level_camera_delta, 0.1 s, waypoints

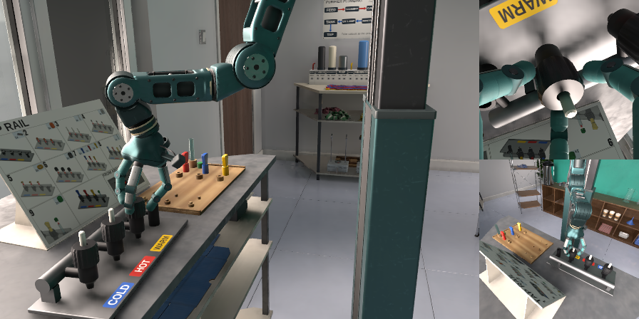R -232 338 822, -26 96 -13, -85 -29 -43, 51, tips 0 -34 152, 29 17 153, -29 17 152. Base. Camera 439, -1 29 96, 100 3 0

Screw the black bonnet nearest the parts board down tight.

R499500499500397500501t500500500i500500500m500501501
